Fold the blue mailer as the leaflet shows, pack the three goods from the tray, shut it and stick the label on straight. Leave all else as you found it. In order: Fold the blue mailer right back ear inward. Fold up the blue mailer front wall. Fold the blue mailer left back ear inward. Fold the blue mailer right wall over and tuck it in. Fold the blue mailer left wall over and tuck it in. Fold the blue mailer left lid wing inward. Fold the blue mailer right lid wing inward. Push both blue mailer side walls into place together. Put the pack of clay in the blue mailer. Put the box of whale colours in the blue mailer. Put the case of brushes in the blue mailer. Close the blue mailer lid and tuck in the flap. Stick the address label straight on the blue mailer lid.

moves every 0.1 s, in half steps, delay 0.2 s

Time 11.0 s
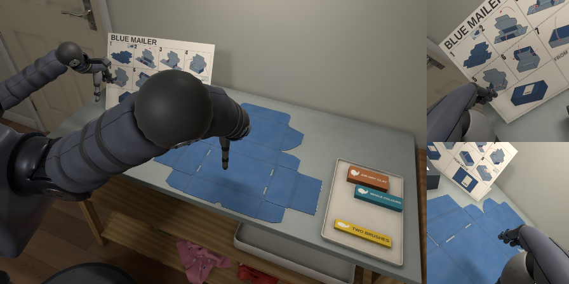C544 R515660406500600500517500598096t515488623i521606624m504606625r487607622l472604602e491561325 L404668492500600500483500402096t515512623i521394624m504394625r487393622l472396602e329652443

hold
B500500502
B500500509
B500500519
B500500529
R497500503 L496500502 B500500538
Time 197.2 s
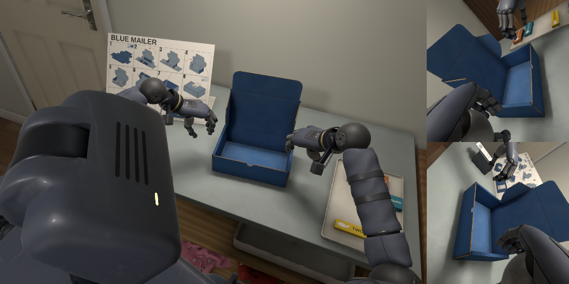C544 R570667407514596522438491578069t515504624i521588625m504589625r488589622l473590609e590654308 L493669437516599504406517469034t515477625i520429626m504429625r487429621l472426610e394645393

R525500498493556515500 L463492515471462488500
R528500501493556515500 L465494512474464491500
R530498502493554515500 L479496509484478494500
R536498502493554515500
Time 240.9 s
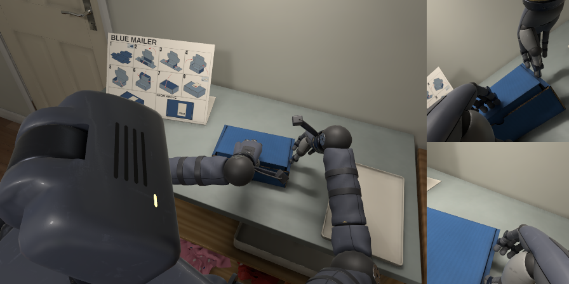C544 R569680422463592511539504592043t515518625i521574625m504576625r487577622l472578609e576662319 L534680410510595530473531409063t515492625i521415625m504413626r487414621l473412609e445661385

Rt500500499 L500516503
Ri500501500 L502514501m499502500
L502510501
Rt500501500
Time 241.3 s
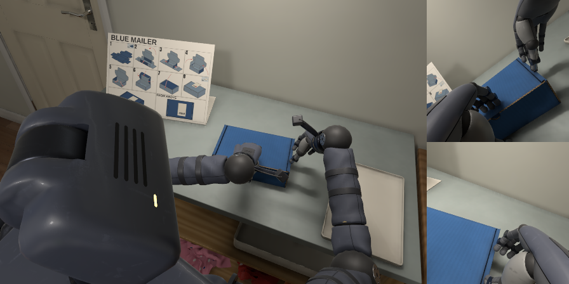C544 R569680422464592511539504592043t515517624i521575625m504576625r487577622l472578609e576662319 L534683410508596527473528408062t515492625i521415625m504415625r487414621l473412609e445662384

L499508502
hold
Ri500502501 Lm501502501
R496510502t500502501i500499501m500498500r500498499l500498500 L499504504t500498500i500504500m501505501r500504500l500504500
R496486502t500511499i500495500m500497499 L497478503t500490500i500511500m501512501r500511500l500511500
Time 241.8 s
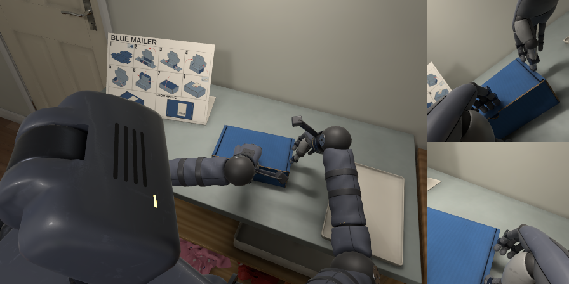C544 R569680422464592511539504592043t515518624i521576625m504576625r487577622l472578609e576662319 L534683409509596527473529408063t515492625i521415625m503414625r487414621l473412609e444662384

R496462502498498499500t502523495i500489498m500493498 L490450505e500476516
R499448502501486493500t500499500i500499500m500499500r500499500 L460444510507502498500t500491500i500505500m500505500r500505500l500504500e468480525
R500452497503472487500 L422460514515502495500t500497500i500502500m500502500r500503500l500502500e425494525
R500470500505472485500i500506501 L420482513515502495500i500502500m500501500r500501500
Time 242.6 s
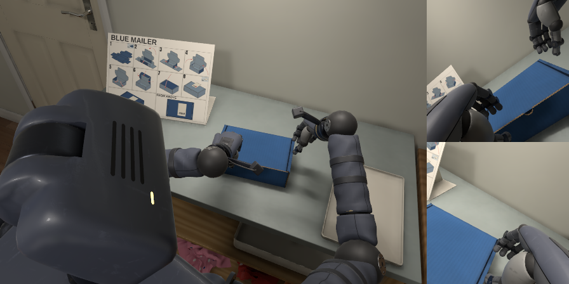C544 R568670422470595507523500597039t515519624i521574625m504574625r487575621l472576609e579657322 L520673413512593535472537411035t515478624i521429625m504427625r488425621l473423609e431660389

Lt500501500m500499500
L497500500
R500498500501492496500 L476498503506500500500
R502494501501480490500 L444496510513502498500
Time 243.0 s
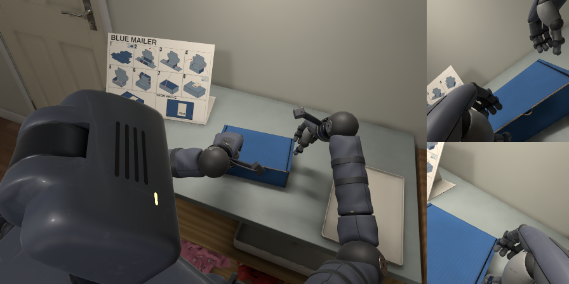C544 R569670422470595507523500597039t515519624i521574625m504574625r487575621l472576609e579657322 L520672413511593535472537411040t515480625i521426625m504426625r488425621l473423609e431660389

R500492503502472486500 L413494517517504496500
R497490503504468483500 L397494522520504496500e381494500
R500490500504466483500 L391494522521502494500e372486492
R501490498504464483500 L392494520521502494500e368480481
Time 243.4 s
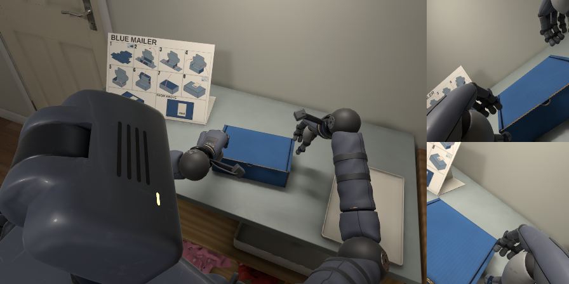C544 R569669422478598504505497600039t515519624i521574625m504574625r487575621l472576609e579654323 L504671416514588545471547417040t515481625i521426625m504426625r488425621l473423609e413660390

R501492498504464483500 L394496519520504496500e367472470
R501494498504466483500 L392496520520504496500e368464460
R501492498506466484500 L391496522521502494500e372454452
R501492498506466484500 L391496522521502494500e378444445
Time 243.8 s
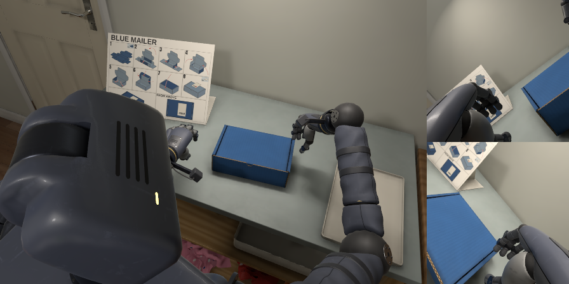C544 R570667422490599503478495597039t515519624i521574625m504574625r487575621l472576609e580650325 L481670421519580558471561426040t515481625i521426625m504426625r488425621l473423609e384654384

R503494500503476487500 L394498522522502496500e389436438
L397500522522502496500
R498500499500498500500 L402510521520504496500
L409520519517502496500
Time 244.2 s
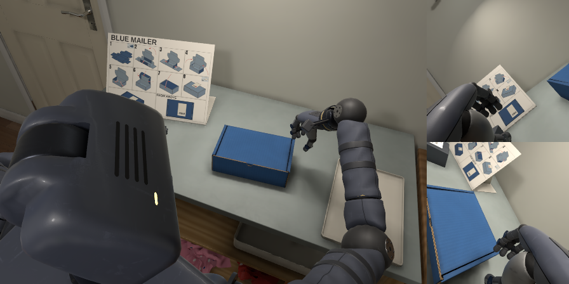C544 R571666422498600505461495592039t515519624i521574625m504574625r487575621l472576609e580648326 L458669426523568570473573437040t515481625i521426625m504426625r488425621l473423609e360641371

R500500500 L416528517517502496500
L419532517515502495500
L419534517515502495500
L419532517517502496500
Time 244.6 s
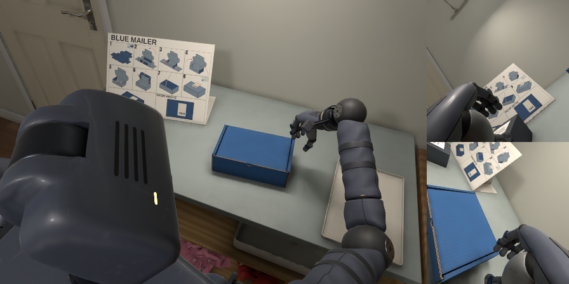C544 R570666422498600505461495592039t515519624i521574625m504574625r487575621l472576609e580648326 L439674430526558577474581447040t515481625i521426625m504426625r488425621l473423609e350630361

R500500500 L422534517517502496500
L422534517515502495500
L445522511511502496500
L478510504
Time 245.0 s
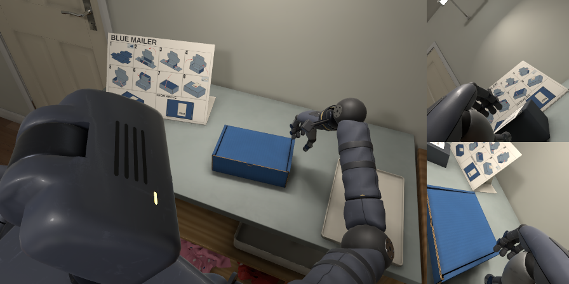C544 R570666422498600505461495592039t515519624i521574625m504574625r487575621l472576609e580648326 L422681434530548583476587458040t515481625i521426625m504426625r488425621l473423609e348627358

hold
hold
hold
hold
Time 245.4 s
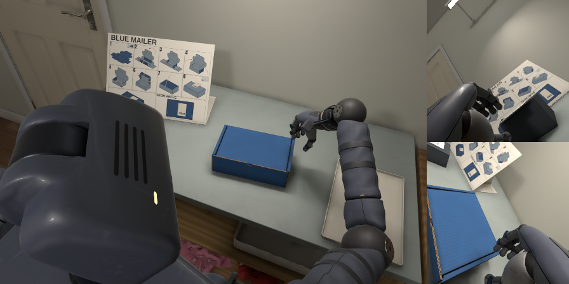C544 R571666422498600505461495592039t515519624i521574625m504574625r487575621l472576609e580648326 L419682435530546583476588460040t515481625i521426625m504426625r488425621l473423609e348627358

L500498500
L500496497
L501496496
hold
hold
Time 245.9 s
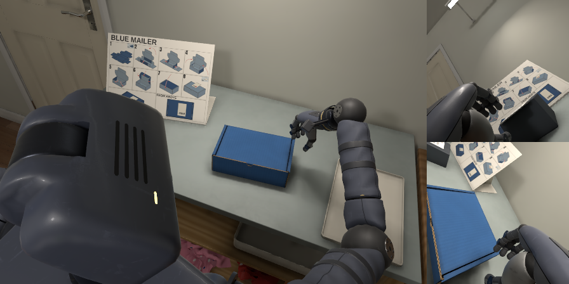C544 R570666422498600505461495592039t515519624i521574625m504574625r487575621l472576609e580648326 L419681434530546583476588460040t515481625i521426625m504426625r488425621l473423609e348626358

hold
L511502520t500494500i500505500m500505500r500505500l500505500
L524506539
L524506539m500505500r500505500l500505500
L516500530t500495500i500505500m500505500r500505500l500505500
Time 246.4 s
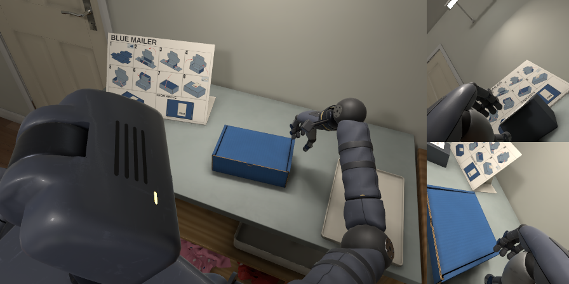C544 R570666422498600505461495592039t515519624i521574625m504574625r487575621l472576609e580648326 L421682437530546583476588460035t515478625i521428625m504428625r488427621l473426609e349629359

L511498518t500495500i500505500m500505500r500505500l500505500
L508500509t500495500i500505500m500505500r500505500l500505500
L502500507t500495500i500505500m500505500r500505500l500505500
L502500507t500495500i500505500m500505500r500505500l500505500
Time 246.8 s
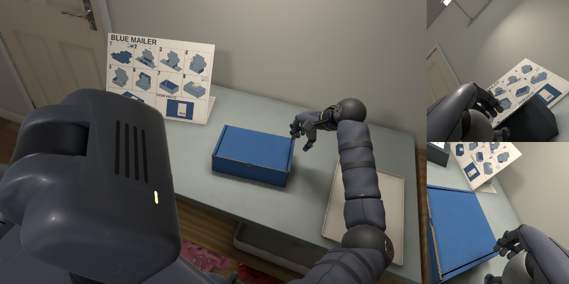C544 R570666422498600505461495592039t515519624i521574625m504574625r487575621l472576609e580648326 L425682443530546583476588460022t515472625i521434625m504435625r488434621l473432609e351632361

Lt500495500i500505500m500505500r500505500l500505500
L503498503t500495500i500505500m500505500r500505500l500505500
L503498503t500495500i500505500m500505500r500505500l500505500
L503500503t500495500i500505500m500505500r500505500l500505500
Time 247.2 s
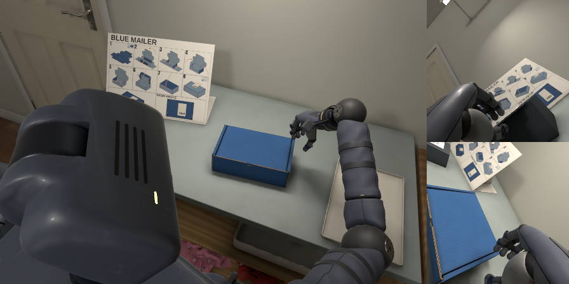C544 R570666422498600505461495592039t515519624i521574625m504574625r487575621l472576609e580648326 L425682444530546583476588460011t515466625i521440625m504441626r488440622l473438609e351633361

Lt500495500i500505500m500506500r500505500l500505500
L502500501t500495500i500506500m500505500r500505500l500505500
Lt500495498i500502499m500501499r500506500l500505500
Lt501488495i500505497m500501498
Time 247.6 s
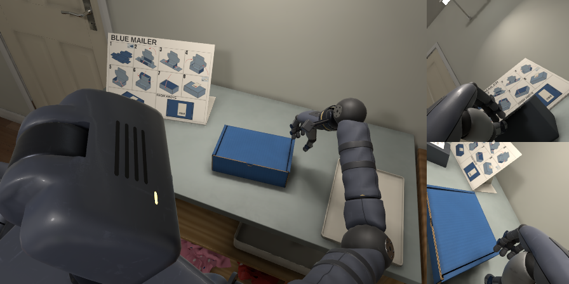C544 R570666422498600505461495592039t515519624i521574625m504574625r487575621l472576609e580648326 L425682444530546583476588460001t515462625i521445626m504446626r488446622l473444609e351633361

Lt502482492i499507496m500503497
Li499509496r500503499
Lm500505498l500501500
Lr501504498
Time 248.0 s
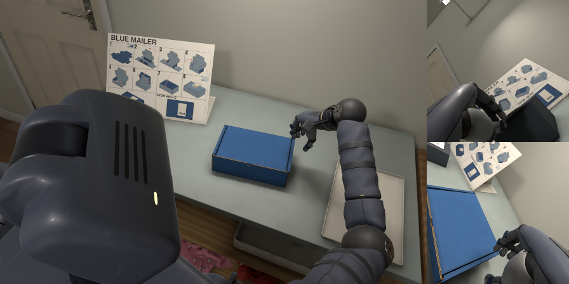C544 R570666422498600505461495592039t515519624i521574625m504574625r487575621l472576609e580648326 L425682445530546584476588460000t515459624i521446625m504446625r487450622l473448609e351633361

L500498500t502486495
R499500504500498500500 L500486500
R498500506500496500500 L500470500
R498500506500494500500 L497450495
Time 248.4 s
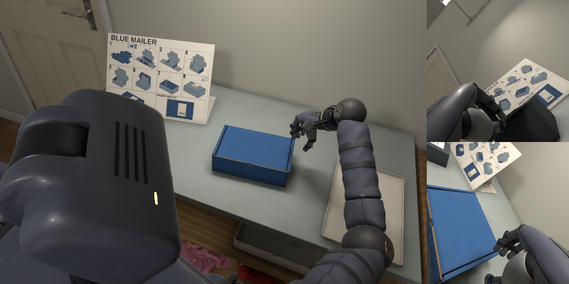C544 R570666422498600505461495592039t515519624i521574625m504574625r487575621l472576609e580648326 L426682445530546584476588460000t515459624i520446625m504447625r487450622l473449609e351633361

R498500506500494500500 L494434489
R496500505500494500500 L495424485t501488495r500499500
R496500505 L500424484500498500500
R498502506498496499500 L524434484
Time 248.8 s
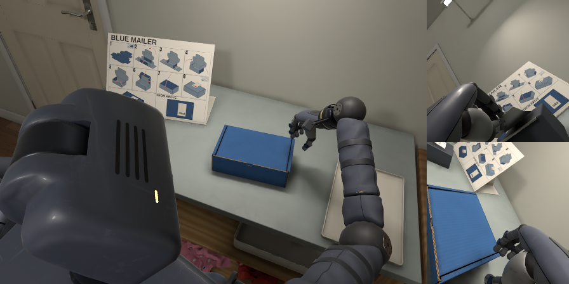C544 R570666424498600504457495590039t515519624i521574625m504574625r487575621l472576609e579647328 L425670443530546583476588460000t515457623i520446625m504447625r488453620l473449609e348623358

R498502506498494499500 L555448482503496500500
R498502506500494500500 L580470484
R498500506500494500500 L594488486503494500500e533570544
R499500507500494500500 L598496487506494500500
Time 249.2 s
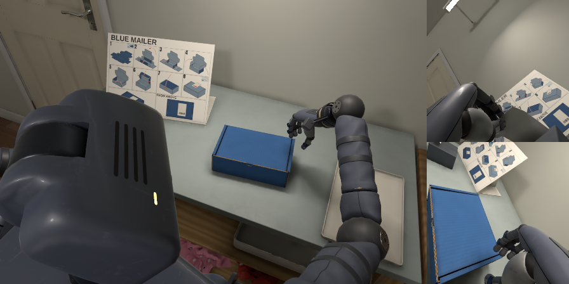C544 R569666425498600504453496588039t515519624i521574625m504574625r487575621l472576609e578646330 L432657440528545585477589460000t515457623i520446625m504447625r488452620l473449609e348624360

R496500507 L601496487506494500500
R498502506500496500500 L600498486503494500500
R498500506500494500500 L598496485503494500500
R498500506500494500500 L598496487504496501500e587570546
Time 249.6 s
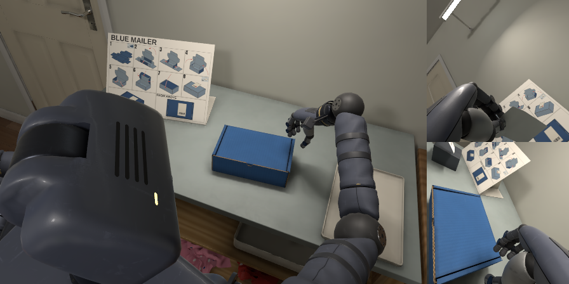C544 R568666426498600504450496587039t515519624i521574625m504574625r487575621l472576609e577645331 L453656437524543587479590461000t515457623i520446625m504447625r488452620l473449609e361643371

R498500506500496500500 L598498487504496501500e595564543
R498500506500494500500 L598498487503494500500e600560537
R498500506500494500500 L598498485503494500500e606554531
R496500507500494500500 L600496486503494500500e608546525
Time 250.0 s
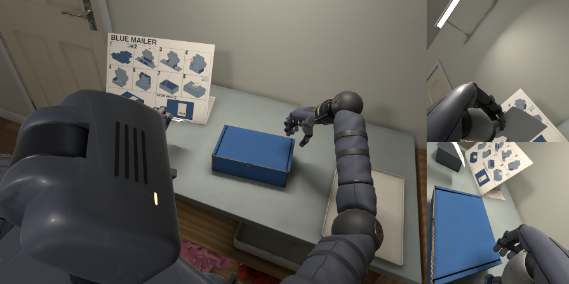C544 R568667428498600503447496585039t515519624i521574625m504574625r487575621l472576609e576644333 L475656434521541589480591463000t515457623i520446625m504447625r488452620l473449609e381657380

R498502506500496500500 L598496487503496500500e611538519
R498502506500496500500 L598496487503496500500e610532511
R496500505500494500500 L597498486503494500500e611524506
R495498506501494498500 L598498485503494500500e611516501
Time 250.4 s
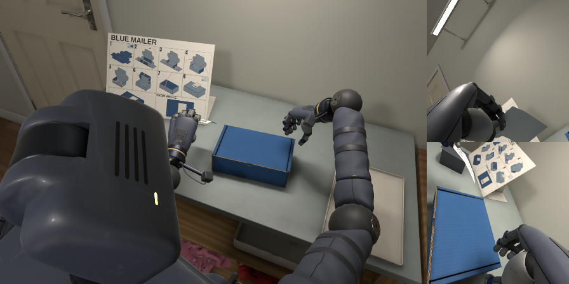C544 R567667429497600503444496582039t515519624i521574625m504574625r487575621l472576609e574642335 L496655432517539590482591464000t515457623i520446625m504447625r488452620l473449609e405666384

R498500506500496500500 L598496485504494501500e609510497
R498502506498496499500 L597496486503494500500e609504491
R498502506498494499500 L598498487503496500500e605500485
R496500507500494500500 L598496487503496500500e604492481
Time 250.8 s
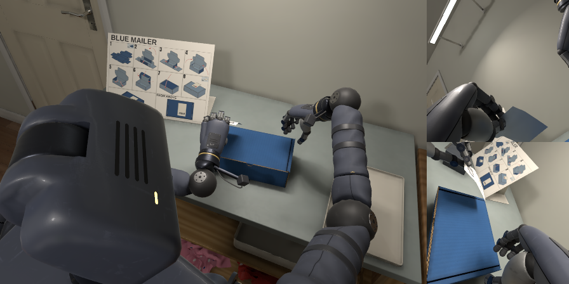C544 R567667430498600503440496580039t515519624i521574625m504574625r487575621l472576609e573640337 L517654429512537592483592465000t515457623i520446625m504447625r488452620l473449609e429668383

R498500506500494500500 L593500485503496500500e599488477
R498500506500494500500 L571512488503496500500t500489496i500509496m500505497
R496500505500496500500 L548526491
L521520494
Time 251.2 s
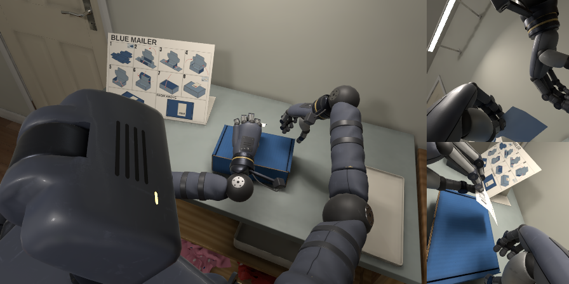C544 R566667432498600503436497577039t515519624i521574625m504574625r487575621l472576609e571638339 L539655426508535593485593467000t515457623i521446625m504447625r488452620l473449609e449667379

L504508498
hold
R500500500
L500502500
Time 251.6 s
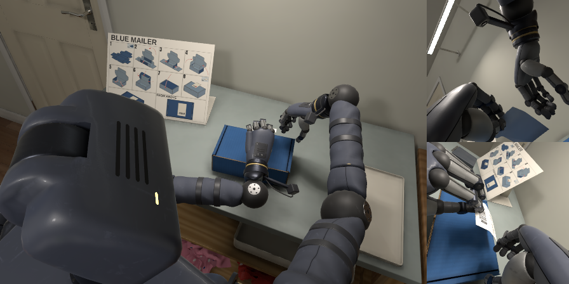C544 R566667432498600503436497577039t515519624i521574625m504574625r487575621l472576609e571638340 L541657425508535593485593467000t515458623i521447625m504447625r488452620l473449609e452667377

L500518497
L498534493
L498538487496500502500
L496534483493500502500
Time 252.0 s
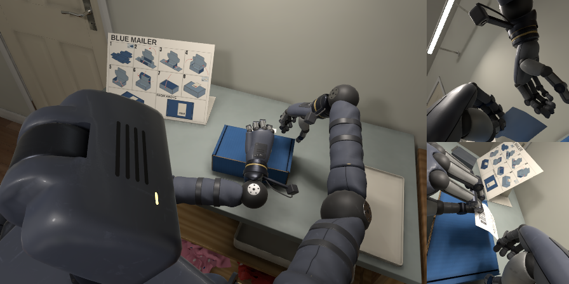C544 R566667432498600503436497577039t515519624i521574625m504574625r487575621l472576609e571638340 L541660425508535593485593467000t515458623i521447625m504447625r488452620l473449609e452668376

L496530483489500504500
L495526485488500505500
L496522489487500502500
L497522492489500504500
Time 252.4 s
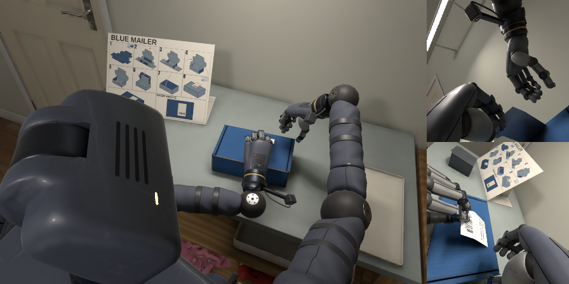C544 R566667432498600503436497577039t515519624i521574625m504574625r487575621l472576609e571638340 L541668422508541591483591461000t515458623i521447625m504447625r488452620l473449609e451671373

L498512496493500502500
hold
hold
R477502502498488499500
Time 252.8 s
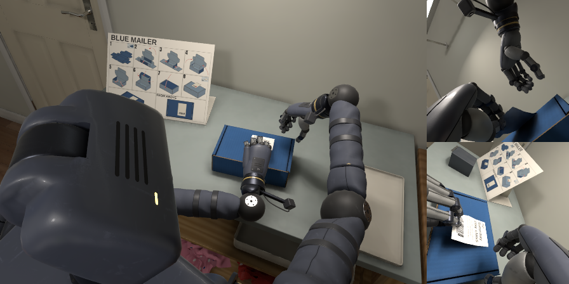C544 R566667432498600503436497577039t515519624i521574625m504574625r487575621l472576609e571638340 L540671420507547588481587455000t515458623i521447625m504447625r488452620l473449609e451673372

R454504505498478499500
R442504506498474499500 L499500502500502500500
R442504506498474499500
R445504505500474497500 L500508500492502503500e498496506
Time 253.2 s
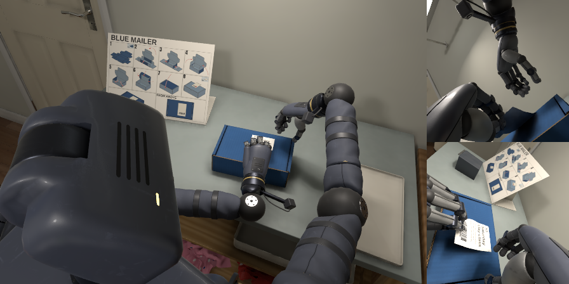C544 R560668433498600502428497570039t515519624i521574625m504574625r487575621l472576609e567637343 L540671420507547588481587455000t515458623i521447625m504447625r488452620l473449609e450673372

R446506504500476497500 L501516498485500505500
R452516503498478499500 L500520500482500506500
R461530503498482499500 L500518500482500506500
R476540503498490499500 L499510502489500504500
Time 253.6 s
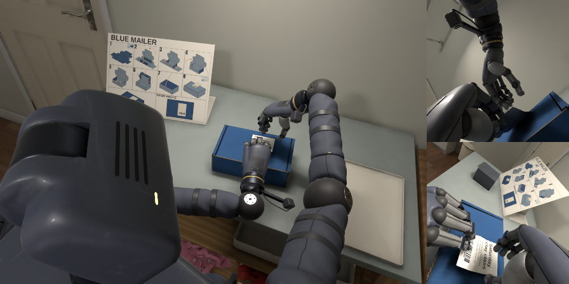C544 R548669434500600501416499555039t515519624i521574625m504574625r487575621l472576609e560635347 L540674420506553585479583449000t515458623i521447625m504447625r488452620l473449609e450673372

R492544501
R498540499
R500534500
R500518500
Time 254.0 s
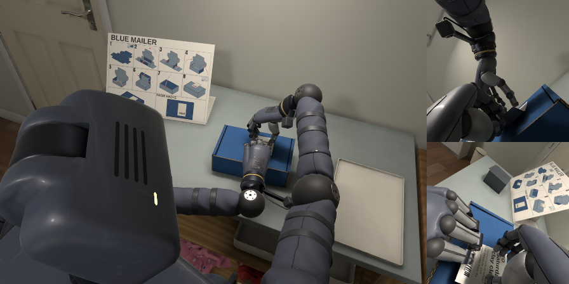C544 R544678434500600500413500549039t515519624i521574625m504574625r487575621l472576609e557637348 L540676420506559581477580444000t515458623i521447625m504447625r488451621l473449609e450673372

Rt499501500
R503516500m499502501
Rt499502500
Ri500501500 Lr500503499
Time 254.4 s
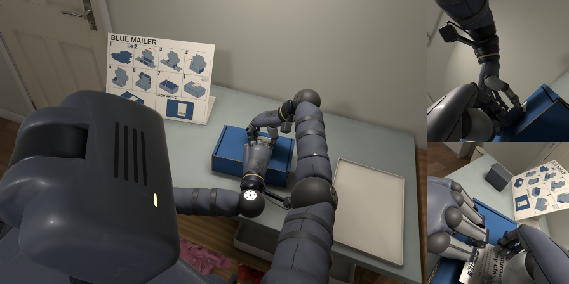C544 R543679434500600500413500549040t516518624i521573625m504573625r487575621l472576609e556637348 L540676420505559581477579444000t515458624i521447625m504447625r488450621l473449609e450673372

Lt500491497i499506498m501504498r500502499
Rt499503500m500503501 L500496500t500497499i500502499m500501499r500501500
Rt498503500 L500494503t500501500i500499500m500499500r500499500l500499500
L502492504t500502500i500498500m499497500r500497500l500497500
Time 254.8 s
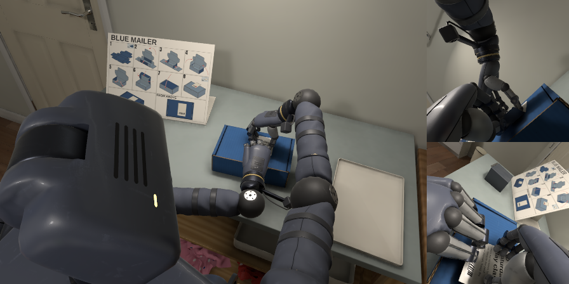C544 R543679434500600500413500549040t516518624i521574625m504573625r487575621l472576609e556637348 L540676420505559581477579444000t516459624i521447625m504447625r487450621l473449609e450673372

L502492504t499503499i500496500m500496500r500496500l500496500
Rt498503500 L503494503t499503499i500495500m500495500r500495500l500495500
Ri500501501 L503494503t499505499i500494500m500493500r500491500l500491500
Rm500503502 Lt499505500i500495501m500495501r500491500
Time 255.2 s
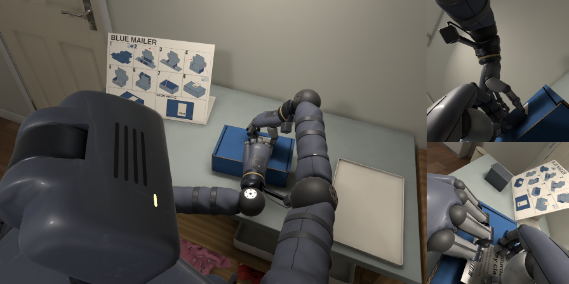C544 R544679434500600501413500549040t516519625i521574625m504573625r487575621l472576609e556637348 L540675421505559581477580444006t516464624i521444624m504444624r487447621l473445609e451672373

Lt499504500m500496501l500493500
L500498500i500498501l500496500
Rm500504501 L497498497t499501500i500499500
L495498490
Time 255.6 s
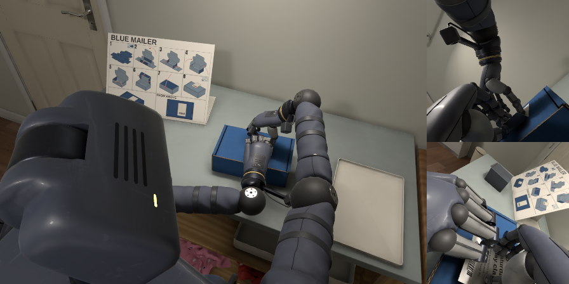C544 R544679434500600501413500549038t515520625i521573626m504573625r487575621l472576609e556637348 L540674421505558581477580444018t516471625i521439625m504438625r487438621l473437609e451672373

Rt499502499i500502500 L494496479t498498499
L490492462t497496499
L486486446t497495498
Rt498499500 L484482433t497494498e494512489
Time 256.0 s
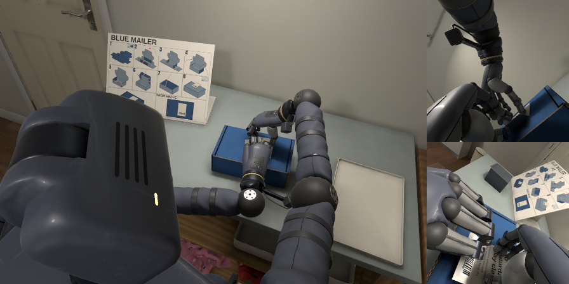C544 R543679434500600501413499549037t515522624i521573625m504574625r487575621l472576609e556637348 L539674417505559581477580444020t516473625i521438625m504438625r487438621l473436609e450674372

L481482430t499496499e495510490
Rt499498500i500502500 L487492460t501499501
Rt500497501m500503502 Lt502501501
hold
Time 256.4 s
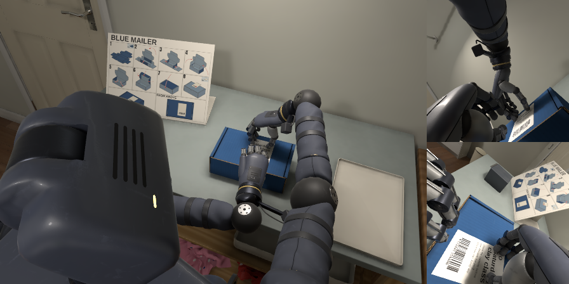C544 R543679434500600501413499549037t514522624i521574625m504575625r487575621l472576609e556637348 L535670404506558581477580444015t514468624i521438625m504438625r487438621l473436609e449676370

Rt500497501
Ri499500500
R504516498497500500500t500496501i500499500
Rt500496500 L502504504
Rt501495500
Ri500499500
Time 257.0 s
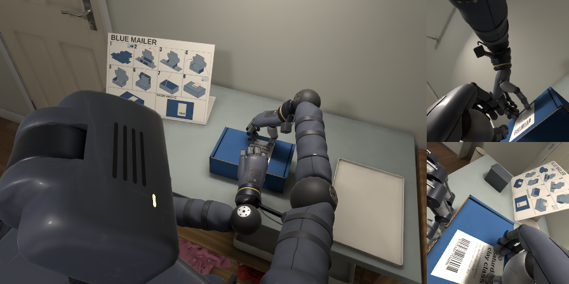C544 R543679434500600501413499549038t514522624i521575625m504574625r487575621l472576609e556637348 L535671405506558581477580444016t515469624i521438625m504438625r487438621l473436609e449676370

hold
Rm499504502
L503502503
R504508498 L494494492t500508500i500491500m500491500r500491500l500491500
R504494498t501498501 L478478473t500517500i500483500m500484500r500488500l499484500
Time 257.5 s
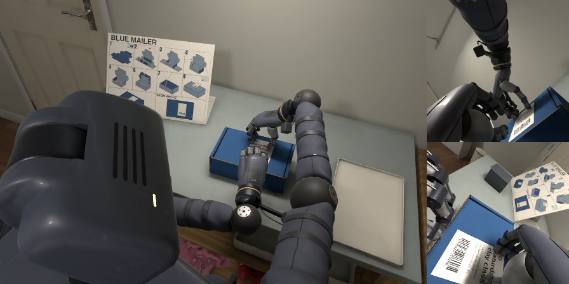C544 R543679434499600501413499549040t515519624i521574625m504574625r487575621l472576609e556637348 L535671405505558581477580444016t515469624i521438625m504438625r487438621l473436609e449676370

R499486489498504499500t500500501 L464470469t500517500i500483500m500483500r500483500l500485500
R489484470498508499500t500502500m500502500 L458472482l500490500
R485486450500510500500m501498499 L457474492l500495500
R482492442500508500500m501497498e545556449 L452474498e466498518
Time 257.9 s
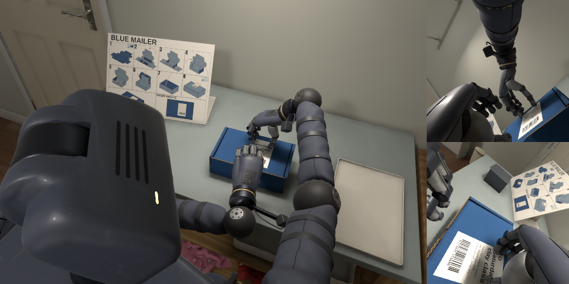C544 R543677432500600500414500551043t515518625i521574625m503578627r487575621l472576609e560642345 L529666400506559581477579444050t515485624i521421625m504421625r487421621l472420610e445677370

R477506438t500501500e539552449 L441474507e453494523
R478520446m500498499 L430472516e444494525
R488528468 L426472518e439498519
R495526488 L426470518e439510500
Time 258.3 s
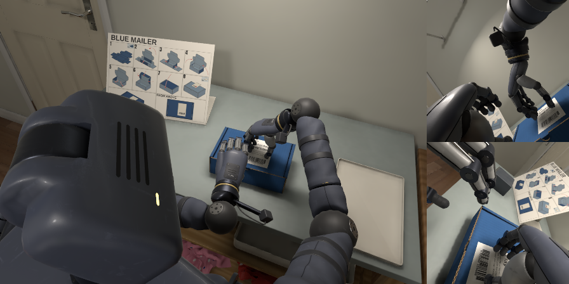C544 R538678419500600501416500555040t515519625i521574625m504575625r487575621l472576609e568653334 L517660401506559581477580444053t515487624i521420625m503419625r487419621l472417610e435676374

L429472518e439512494
L443478514
L471488509
hold
